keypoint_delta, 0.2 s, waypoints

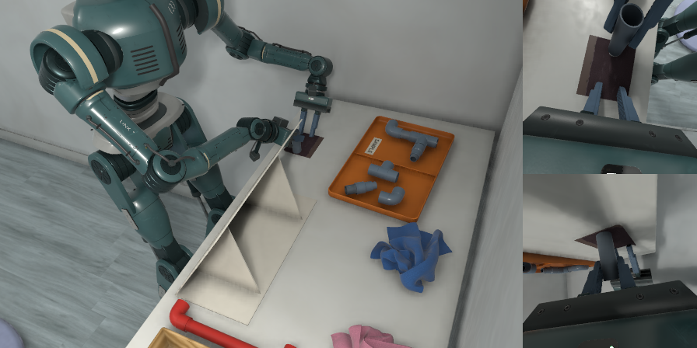R 44 890 1170, 62 57 54, -69 6 72, 26. L 80 929 1241, -25 85 -47, -88 0 47, 28. Base. Camera 1726, -5 66 75, 100 7 0

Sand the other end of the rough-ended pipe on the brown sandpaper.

R505492509476512515512508478 L499509500505500499497500503
